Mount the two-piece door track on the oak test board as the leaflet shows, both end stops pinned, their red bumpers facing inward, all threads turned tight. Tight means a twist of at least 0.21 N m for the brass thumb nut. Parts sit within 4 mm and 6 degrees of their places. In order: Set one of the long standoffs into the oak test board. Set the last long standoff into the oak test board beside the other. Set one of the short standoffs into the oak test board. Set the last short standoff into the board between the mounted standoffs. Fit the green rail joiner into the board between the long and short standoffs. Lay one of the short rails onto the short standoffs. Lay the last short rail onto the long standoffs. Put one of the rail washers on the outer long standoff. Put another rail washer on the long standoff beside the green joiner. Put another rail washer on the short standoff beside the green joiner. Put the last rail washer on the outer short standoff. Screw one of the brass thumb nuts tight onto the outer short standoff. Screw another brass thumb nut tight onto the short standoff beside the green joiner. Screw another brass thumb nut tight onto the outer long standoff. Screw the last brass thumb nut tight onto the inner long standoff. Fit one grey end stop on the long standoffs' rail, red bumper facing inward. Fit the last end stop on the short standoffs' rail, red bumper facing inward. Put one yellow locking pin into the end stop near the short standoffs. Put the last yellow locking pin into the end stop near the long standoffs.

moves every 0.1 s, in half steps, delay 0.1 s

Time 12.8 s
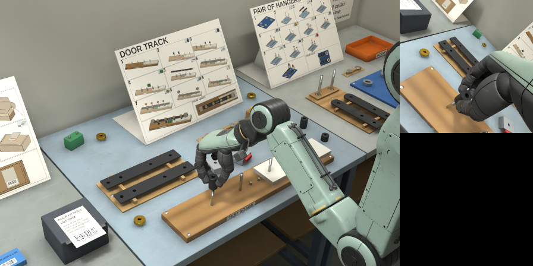C535 R518718504500600500419500559014t520539648i531572650m508572649r487552567e593696427

R500536500
R500544500
R500546500
R500540500
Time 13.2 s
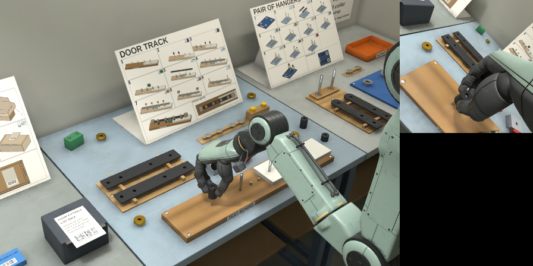C535 R518727504500600500419500559014t520539648i531572650m508572649r487552567e595696425

R500528500
R500518500
hold
R500502500
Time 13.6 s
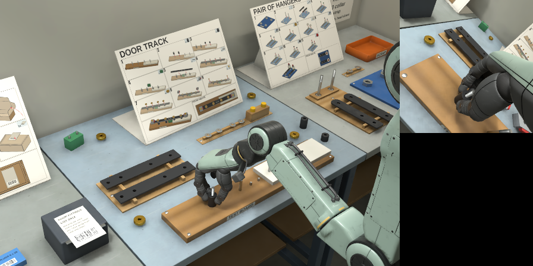C535 R518732504500600500419500559014t520539648i531572650m508572649r487552567e596696423

hold
Rm500492497
Rt501513496i499493498m500494498
Rt500505499i500498499m500498499
Rt500499500i500501500m500500499
